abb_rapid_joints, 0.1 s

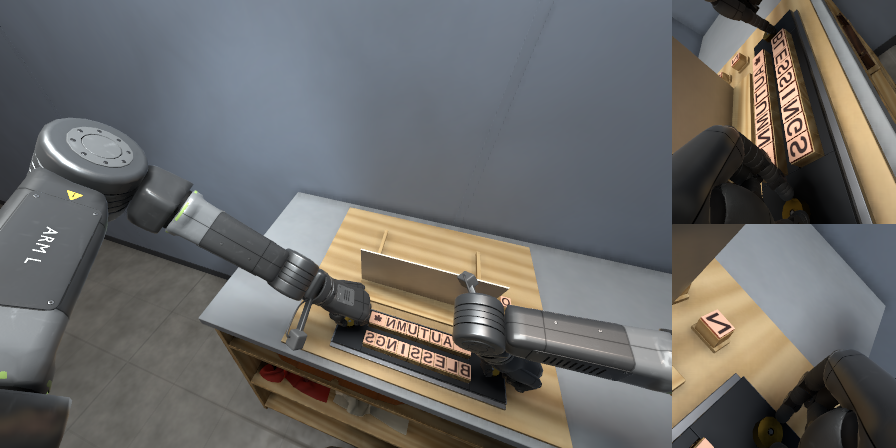R joints 63 50 -94 123 52 -115 163, 317 -282 909, 0 0 -100, 3 -100 0, 7, tips 9 32 123, 15 63 124, 6 45 62, -10 42 56, -22 42 51. L joints 101 22 -137 110 42 -11 33, 383 14 911, 21 1 -98, -3 100 0, 4, tips 20 -34 123, 16 -61 125, 7 -44 64, -10 -42 57, -22 -41 52. Torso joints 390. Base. Head 7 42. Camera 73 9 1489, 73 9 -67, 12 -99 0
T_ROB_R: MoveAbsJ [63.5,49.7,-94.2,122.9,51.9,-115.2,163.2], vmax, fine, tool0;
T_ROB_R: g_MoveTo 6.9;
T_ROB_R: Set_thumb [9.1,32.1,123.0];
T_ROB_R: Set_index [15.3,63.4,124.0];
T_ROB_R: Set_middle [6.4,44.6,62.2];
T_ROB_R: Set_ring [-9.9,42.2,56.1];
T_ROB_R: Set_little [-21.7,41.5,50.7];
T_ROB_L: MoveAbsJ [100.8,22.1,-137.1,109.6,41.9,-11.3,32.8], vmax, fine, tool0;
T_ROB_L: g_MoveTo 4.3;
T_ROB_L: Set_thumb [20.0,-33.5,123.3];
T_ROB_L: Set_index [15.9,-61.5,124.7];
T_ROB_L: Set_middle [6.8,-44.3,64.3];
T_ROB_L: Set_ring [-9.7,-41.5,57.4];
T_ROB_L: Set_little [-21.9,-40.7,51.9];
Set_torso [390.3];
Set_base [0.0,0.0,0.0];
Set_head [6.9,42.3];

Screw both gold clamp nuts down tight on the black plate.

T_ROB_R: MoveAbsJ [67.3,50.1,-95.9,124.2,54.9,-115.2,164.2], vmax, fine, tool0;
T_ROB_R: g_MoveTo 6.1;
T_ROB_R: Set_thumb [10.8,32.2,123.0];
T_ROB_R: Set_index [15.5,63.0,124.2];
T_ROB_R: Set_middle [6.3,44.7,62.3];
T_ROB_R: Set_ring [-10.0,42.1,56.0];
T_ROB_R: Set_little [-21.3,41.5,50.6];
T_ROB_L: MoveAbsJ [103.8,21.7,-137.9,110.7,43.7,-10.8,33.4], vmax, fine, tool0;
T_ROB_L: g_MoveTo 4.9;
T_ROB_L: Set_thumb [18.0,-32.5,123.3];
T_ROB_L: Set_index [15.7,-62.0,123.9];
T_ROB_L: Set_middle [6.7,-44.2,64.5];
T_ROB_L: Set_ring [-9.7,-41.6,56.5];
T_ROB_L: Set_little [-21.7,-40.7,51.8];
Set_base [0.1,0.0,0.0];
